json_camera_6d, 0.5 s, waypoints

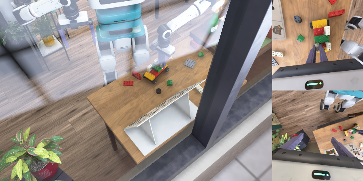R -280 -242 1241, 5 59 80, 98 -17 6, 128. L 163 -163 1515, 5 59 80, -75 -51 42, 15. Base. Camera 1215, -5 -59 -81
{"right": {"position": [-0.280, -0.242, 1.241], "rotation": [-0.174, -0.788, 0.590, 0.983, -0.170, 0.063], "gripper": 0.128}, "left": {"position": [0.163, -0.163, 1.515], "rotation": [-0.656, 0.626, -0.421, -0.753, -0.507, 0.420], "gripper": 0.015}, "base": [0.000, 0.000, 0.000]}

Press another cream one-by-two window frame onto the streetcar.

{"right": {"position": [-0.279, -0.242, 1.241], "rotation": [-0.174, -0.789, 0.589, 0.983, -0.169, 0.064], "gripper": 0.128}, "left": {"position": [0.164, -0.162, 1.517], "rotation": [-0.656, 0.627, -0.420, -0.753, -0.508, 0.417], "gripper": 0.008}, "base": [0.000, 0.000, 0.000]}
